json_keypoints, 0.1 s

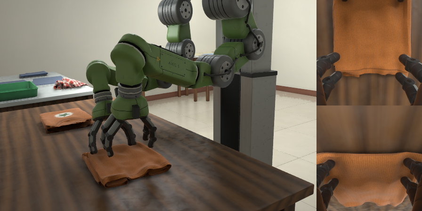R 442 92 807, -5 39 -92, -99 -13 0, 115, tips 19 -66 147, 18 66 147, -18 65 147, -18 -65 147. L 427 261 870, 3 -24 -97, -99 -12 0, 99, tips 18 58 146, 18 -58 147, -18 -58 147, -18 57 147. Base. Camera 592 994 1156, -32 -92 -24, -94 34 -5
{"right": {"points": [447.9, 45.0, 917.7, 509.2, 100.8, 807.6, 375.1, 82.7, 807.0], "thumb": [18.8, -65.6, 146.9], "index": [18.4, 65.8, 146.7], "middle": [-18.4, 65.4, 146.8], "ring": [-18.4, -65.5, 146.7]}, "left": {"points": [423.6, 289.7, 986.3, 367.9, 253.7, 869.8, 486.5, 267.4, 870.0], "thumb": [18.4, 57.6, 146.5], "index": [18.4, -57.8, 146.8], "middle": [-18.4, -57.5, 146.6], "ring": [-18.4, 57.0, 147.1]}, "base": [0.0, 0.0, 0.000]}

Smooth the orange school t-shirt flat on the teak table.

{"right": {"points": [448.2, 44.6, 914.4, 508.0, 100.0, 804.0, 376.2, 82.6, 804.0], "thumb": [18.8, -65.6, 145.9], "index": [18.4, 62.7, 147.7], "middle": [-18.4, 65.8, 146.7], "ring": [-18.4, -65.7, 146.6]}, "left": {"points": [424.4, 289.5, 987.1, 368.6, 253.3, 870.8, 487.0, 266.9, 870.8], "thumb": [18.4, 57.4, 146.2], "index": [18.4, -57.3, 146.1], "middle": [-18.4, -57.2, 146.7], "ring": [-18.4, 56.7, 147.0]}, "base": [0.0, 0.1, 0.000]}
